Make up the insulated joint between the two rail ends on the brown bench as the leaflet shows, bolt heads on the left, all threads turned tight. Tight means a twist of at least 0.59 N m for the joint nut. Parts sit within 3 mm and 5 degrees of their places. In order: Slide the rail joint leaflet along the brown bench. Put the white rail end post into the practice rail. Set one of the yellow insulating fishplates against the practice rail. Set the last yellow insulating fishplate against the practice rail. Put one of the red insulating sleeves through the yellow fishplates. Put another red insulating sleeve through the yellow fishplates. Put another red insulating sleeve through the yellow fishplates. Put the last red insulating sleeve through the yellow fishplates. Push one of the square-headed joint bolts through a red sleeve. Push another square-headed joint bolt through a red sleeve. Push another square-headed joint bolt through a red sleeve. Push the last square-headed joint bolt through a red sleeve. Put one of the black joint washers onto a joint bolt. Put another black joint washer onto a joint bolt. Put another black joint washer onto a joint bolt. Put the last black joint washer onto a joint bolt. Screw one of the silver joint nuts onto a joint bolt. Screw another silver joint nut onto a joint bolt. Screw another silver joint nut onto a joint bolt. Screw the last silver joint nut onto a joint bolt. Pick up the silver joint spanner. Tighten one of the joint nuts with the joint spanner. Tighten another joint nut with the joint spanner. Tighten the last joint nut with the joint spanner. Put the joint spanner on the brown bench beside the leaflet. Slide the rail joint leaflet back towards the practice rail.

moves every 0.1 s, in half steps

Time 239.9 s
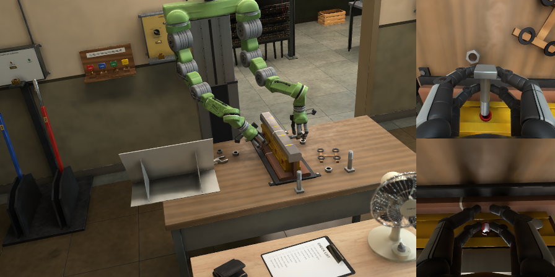C529 R542761686561579510483500599014t518485647i518515647m482514646r482485647e465703746 L590759694501600501517501401029t519522645i518477646m482486644r482514643e557698765

R508498505 L479498494502502498500
R506500505 L478496498
R504498504 L480496500
L478496500
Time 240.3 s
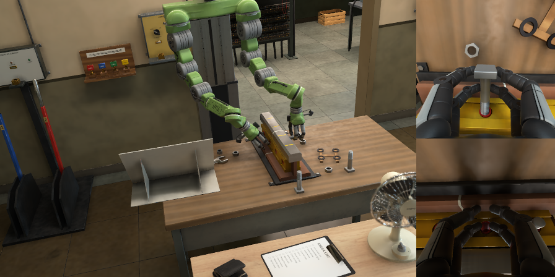C529 R543761686560579511483500599014t518485647i518515647m482514646r482485647e466703746 L586759693502600502516502401029t519522645i518477646m482486644r482514643e556698764

L474496497
L472494497
L470494497
L468496497
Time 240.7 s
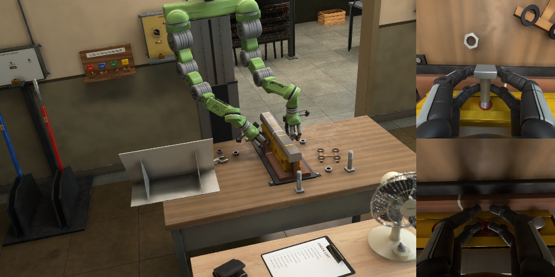C529 R543761686561579510483500599014t518485647i518515647m482514646r482485647e466703746 L581759693502600502516501401029t519522645i518477646m482486644r482514643e554698764

L468498497i500549466m500534481
L470496497500500502500
L480500498497500508500
L492502501497500514500
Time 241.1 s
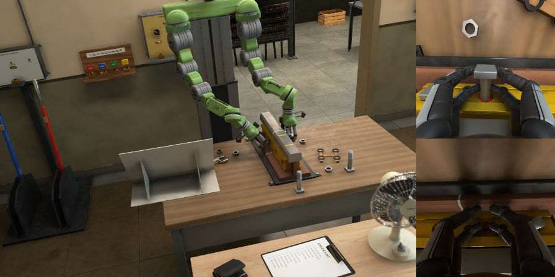C529 R543761686561579510483500599014t518485647i518515647m482514646r482485647e466703746 L576760692498600501516501401029t519522645i518477646m482486644r482514644e552698765

L500502502499500512500
L502498502499500506500
L500496502
hold
L496498502t500472487i500540477m500527487r500474487
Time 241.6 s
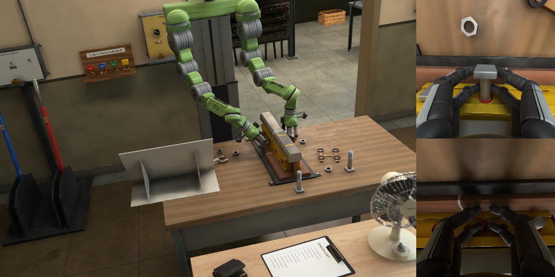C529 R543761686561579510483500599014t518485647i518515647m482514646r482485647e466703746 L576760692494600500516501401029t519522645i518477646m482486644r482514644e553698765

Lt500490497i500516495m500510497r500490497
L498496502t500501500i500500501m500500501r500500501
Lt500501500i500499500m500499500r500501500
Lt500501499i500499499m500499499r500501499
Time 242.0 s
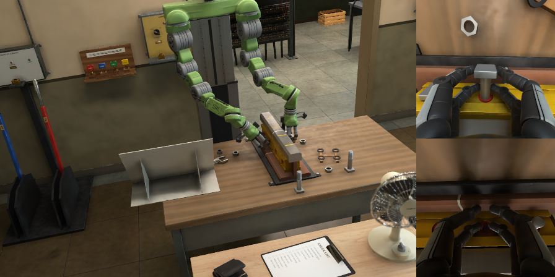C529 R543761686561579510483500599014t518485647i518515647m482514646r482485647e466703746 L576760692494600500516501401033t519525646i518475647m482484646r482516645e553698764

Lt500501499i500499499m500499499r500501499
Lt500505500i500496500m500493500r500507500
Lt500511501i500491500m500483501r500516502
Lt500508501i500493500m500485501
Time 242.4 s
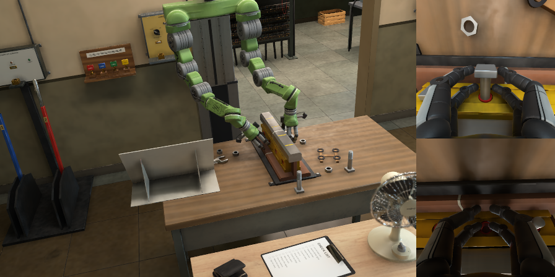C529 R543761686561579510483500599014t518485647i518515647m482514646r482485647e466703746 L576760692494600500516501401043t519530646i518471647m482476646r482523645e553698764

Lt500503501
L502500502500500502500
L514504505496500520500
L525508507492500539500
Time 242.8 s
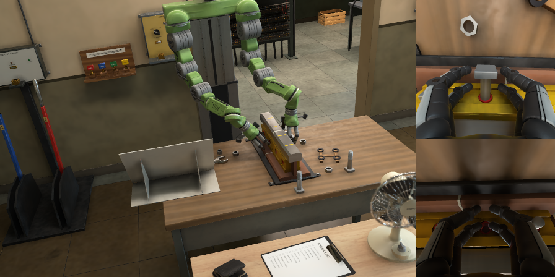C529 R543761686561579510483500599014t518485647i518515647m482514646r482485647e466703746 L577760692490599500516501401051t519533647i518467646m482467646r482533646e555698764

L535508508491498551500m500500501
L539508508490498555500
L537508508489498553500
L531508507489500547500
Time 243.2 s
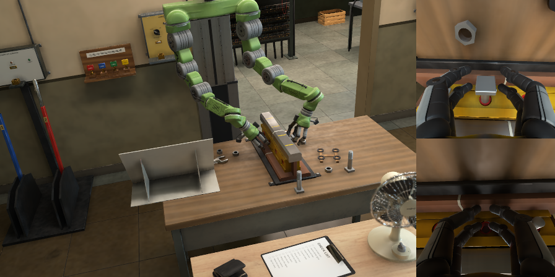C529 R543761686561579510483500599014t518485647i518515647m482514646r482485647e466703746 L583763693454588493516501401051t519533647i518467646m482467647r482533646e568694760

L518502506493500527500
L506498505497500510500
hold
hold
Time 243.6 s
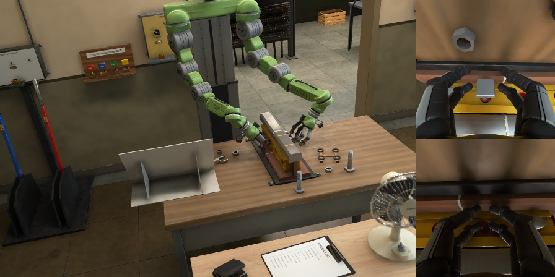C529 R543761686560579510483500599014t518485647i518515647m482514646r482485647e466703746 L586763693443582491516500401051t519533647i518467646m482467647r482533646e574692758

L496498502
hold
hold
hold
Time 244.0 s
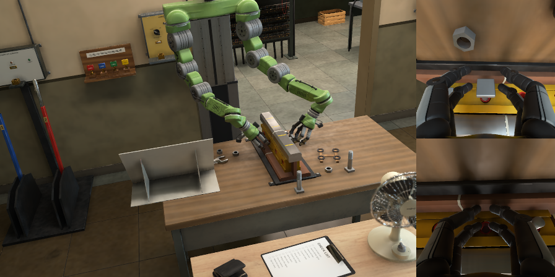C529 R543761686561579510483500599014t518485647i518515647m482514646r482485647e466703746 L586763693443582491516500401051t519533647i518467646m482467647r482533646e574692758

Lm500509500r500490501
Lm500513500r500487500
Lm500519495r500481495
Lm500519494r500481494
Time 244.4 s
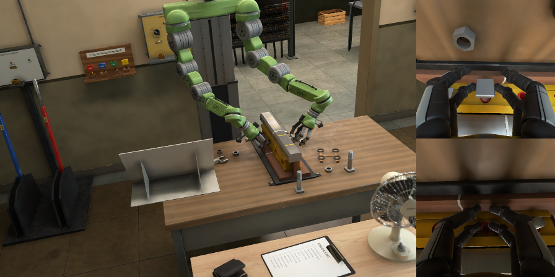C529 R543761686561579510483500599014t518485647i518515647m482514646r482485647e466703746 L586763693443582491516500401051t519533647i518467646m482476647r482524646e574692758

Lm500519493r500481493
hold
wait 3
L488490501
L476486498
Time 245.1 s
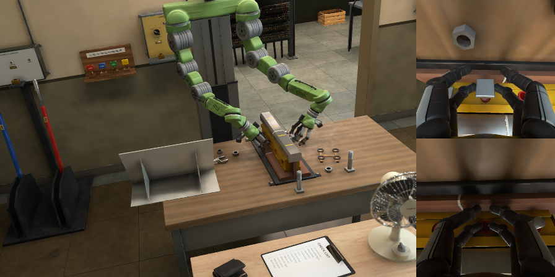C529 R543761686560579511483500599014t518485647i518515647m482514646r482485647e466703746 L584762693443582491516500401051t519533647i518467646m482476646r482523646e574692758

L464488496
Rm500501500 L462492496
L462494496
L468494497
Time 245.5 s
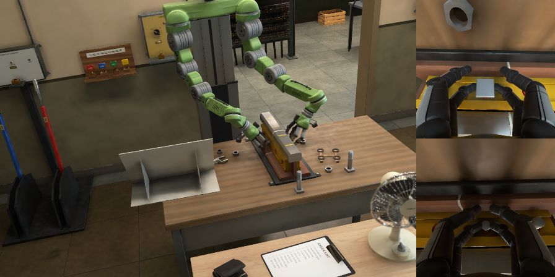C529 R543761686560579510483500599014t518485647i518515647m482516647r482484647e466703746 L578761692444582491516500401051t519533647i518467646m482477646r482523646e569694760

L480496498500500502500
Rm500498500 L490496499
Rr500502500
hold
Rm500497500
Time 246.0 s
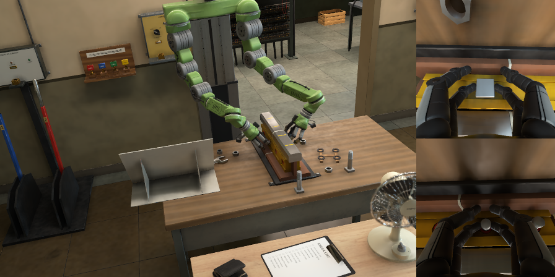C529 R543761686561579510483500599014t518485647i518515647m482516647r482484647e466703746 L576761692443582491516500401051t519533647i518467646m482477646r482523646e568694760

Rr500503499
Rm500497499
Rm500497499
Rt500497500i500503500m500500499r500500499
L492498501
Rm500501499r500500499 L488498501
Rr500500499 L486496501
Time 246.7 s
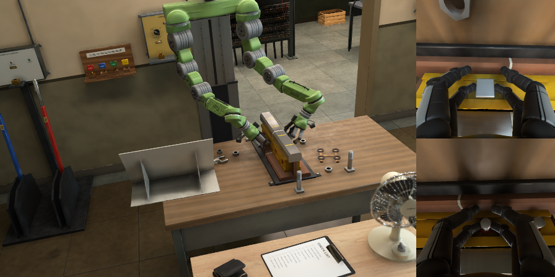C529 R543761686561579511483500599019t518482647i518517647m482517646r482483646e466703746 L575761691443582491516500401051t519533647i518467646m482477646r482523646e568694760

L488496501
Rm500501500r500499500 L490496501498500500500
hold
hold
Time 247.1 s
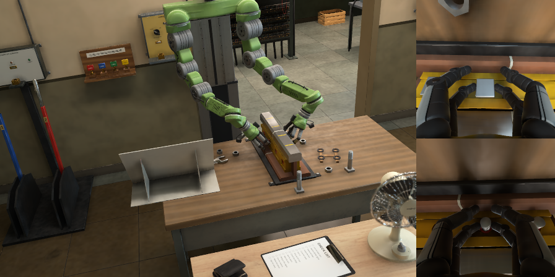C529 R543761686560579511483500599020t518482647i518518647m482518646r482483646e466703746 L574761691443582490516499401051t519533647i518467646m482477646r482523646e567695761

Rr500499501
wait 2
L496498502500500500500m500509497r500490497
Lm500501500r500499500
Lt500501500i500499500m500499500r500501500
Lt500502500i500498500m500499500r500502500
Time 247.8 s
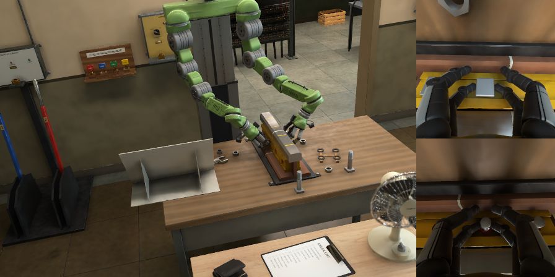C529 R543761686561579510483500599020t518482647i518518647m482518646r482482647e466703746 L574761691443582490517500401051t519534647i518466646m482475646r482525646e567694761

L494498501t500503500i500497500m500498500r500502500
Lt500504500i500496500m500497500r500503500
Lt500502500i500498500m500497500r500504500
Lt500499500i500501500m500496500
